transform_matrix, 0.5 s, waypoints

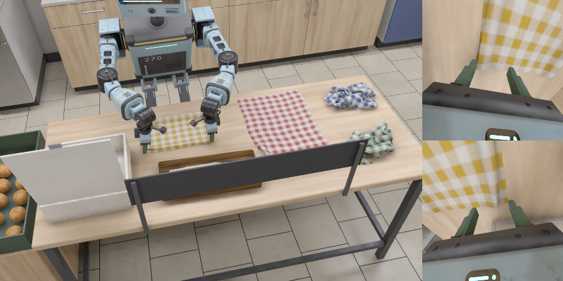R 637 -161 37, -18 -16 -97, 98 -1 -18, 64. L 636 159 37, -19 0 -98, -98 1 19, 63. Base. Camera 1988 -58 1386, -69 11 -71, 19 98 -3
right matrix: -0.018 0.984 -0.178 0.637 0.987 -0.011 -0.162 -0.161 -0.161 -0.178 -0.971 0.037; gripper: 0.064
left matrix: -0.007 -0.982 -0.188 0.636 -1.000 0.008 -0.001 0.159 0.003 0.188 -0.982 0.037; gripper: 0.063
base: 0.000 0.000 0.000

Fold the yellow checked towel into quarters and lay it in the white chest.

right matrix: 0.002 0.999 -0.051 0.624 0.987 -0.010 -0.159 -0.160 -0.159 -0.050 -0.986 0.101; gripper: 0.054
left matrix: -0.008 -0.998 -0.061 0.622 -1.000 0.008 0.001 0.159 0.000 0.061 -0.998 0.100; gripper: 0.054
